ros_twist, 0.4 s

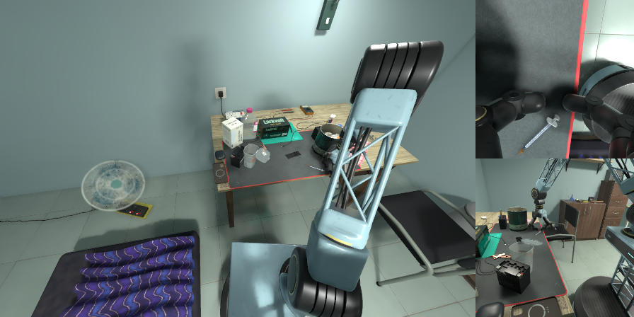R 613 -309 753, -1 -1 -100, -98 -19 1, 21, tips 0 -24 158, 30 123 158, 0 20 160, -30 124 157. Base. Head 2 48. Camera 19 206 1496, 67 2 -74, 3 -100 0

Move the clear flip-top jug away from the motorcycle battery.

twist: {linear: {x: 0.000, y: 0.005, z: 0.029}, angular: {x: 0.00, y: 0.00, z: 0.02}}
gripper: {position: 0.026}
thumb: {thumb_x: 0.000, thumb_y: -0.006, thumb_z: 0.000}
index: {index_x: 0.000, index_y: 0.000, index_z: 0.000}
middle: {middle_x: 0.000, middle_y: 0.008, middle_z: -0.001}
ring: {ring_x: 0.000, ring_y: 0.000, ring_z: 0.000}
cmd_vel: {linear: {x: 0.000, y: 0.000}, angular: {z: 0.000}}
head: {pan: 0.00, tilt: 0.00}
